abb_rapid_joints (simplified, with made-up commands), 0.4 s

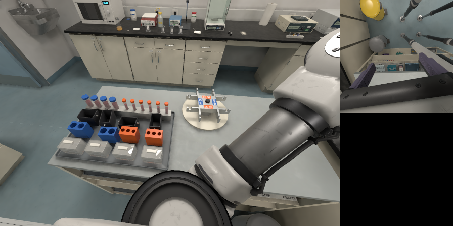R joints 43 124 61 121 47 93 -5, 75 -282 344, 0 0 -100, -19 98 0, 110. Torso joints 676. Base. Head 6 50. Camera 247 8 613, 64 7 -77, 11 -99 0
MoveAbsJ [43.3,123.9,61.2,120.7,46.6,93.4,-5.2], v10, fine, tool0;
g_MoveTo 110.0;
Set_torso [676.4];
Set_base [0.0,0.0,0.0];
Set_head [6.0,50.1];

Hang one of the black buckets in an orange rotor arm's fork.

MoveAbsJ [37.7,113.1,58.3,122.3,52.9,101.5,-1.1], v200, fine, tool0;
g_MoveTo 78.0;
Set_base [0.0,-0.2,0.0];
